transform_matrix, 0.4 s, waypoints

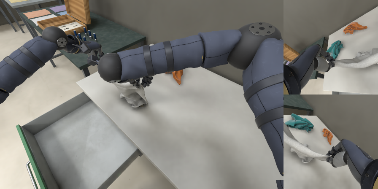R 530 12 1038, 16 -12 -98, 85 -49 19, 1, tips 15 35 125, 22 52 126, 1 51 126, -12 47 122, -27 49 109. L 673 200 1039, 15 -11 -98, -86 47 -19, 0, tips 14 -38 125, 22 -51 126, 8 -51 126, -13 -47 121, -27 -49 110. Base. Head 0 48. Camera 130 0 1416, 67 0 -74, 0 -100 0
right matrix: 0.503 0.850 0.157 0.530 0.864 -0.490 -0.116 0.012 -0.022 0.194 -0.981 1.038; gripper: 0.001; thumb: 0.015 0.035 0.125; index: 0.022 0.052 0.126; middle: 0.001 0.051 0.126; ring: -0.012 0.047 0.122; little: -0.027 0.049 0.109
left matrix: -0.485 -0.861 0.154 0.673 -0.874 0.473 -0.109 0.200 0.021 -0.188 -0.982 1.039; gripper: 0.000; thumb: 0.014 -0.038 0.125; index: 0.022 -0.051 0.126; middle: 0.008 -0.051 0.126; ring: -0.013 -0.047 0.121; little: -0.027 -0.049 0.110
base: 0.000 0.000 0.000
head: 0.000 0.839

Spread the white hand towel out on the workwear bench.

right matrix: 0.424 0.868 0.257 0.527 0.906 -0.399 -0.143 -0.016 -0.021 0.294 -0.956 1.114; gripper: 0.000; thumb: 0.021 0.076 0.103; index: 0.018 0.027 0.113; middle: 0.005 0.039 0.119
left matrix: -0.412 -0.874 0.256 0.649 -0.911 0.388 -0.141 0.193 0.023 -0.291 -0.956 1.114; thumb: 0.020 -0.077 0.103; index: 0.018 -0.027 0.114; middle: 0.005 -0.039 0.119; ring: -0.013 -0.047 0.122; little: -0.027 -0.048 0.110
